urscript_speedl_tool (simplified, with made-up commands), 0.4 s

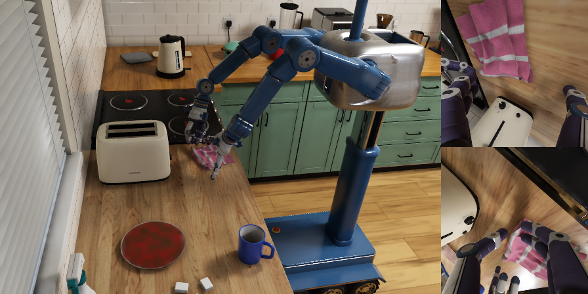R -78 876 1391, -20 91 -36, 58 40 71, 21, tips 0 -20 145, 12 18 147, -12 18 146. L -3 876 1274, -45 82 34, 18 46 -87, 126, tips 0 88 138, 12 -70 146, -12 -70 147. Camera 931, 3 54 84, 100 -5 0

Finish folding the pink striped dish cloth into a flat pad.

right: speedl(in_tool([-0.008, -0.004, -0.057, 0.00, 0.00, 0.00]), a=5)
right: rq_move(213)
right: set_thumb([0.000, 0.000, 0.000])
right: set_index([0.000, 0.000, 0.000])
right: set_middle([0.000, 0.000, 0.000])
left: speedl(in_tool([-0.021, -0.027, -0.058, -0.35, 0.21, -0.08]), a=5)
left: rq_move(0)
left: set_thumb([0.000, -0.044, 0.020])
left: set_index([0.000, 0.000, 0.000])
left: set_middle([0.000, 0.000, 0.000])
